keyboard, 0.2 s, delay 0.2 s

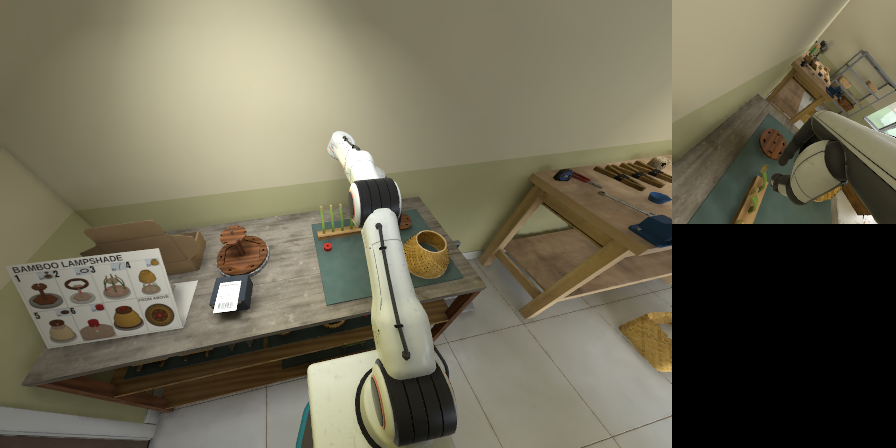R 154 632 803, 4 100 -8, 98 -2 22, 6, tips 22 47 177, 22 85 178, 9 62 106, -14 57 94, -30 55 85. Base. Camera 823, 0 71 71, 100 0 0

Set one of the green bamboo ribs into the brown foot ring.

> f1
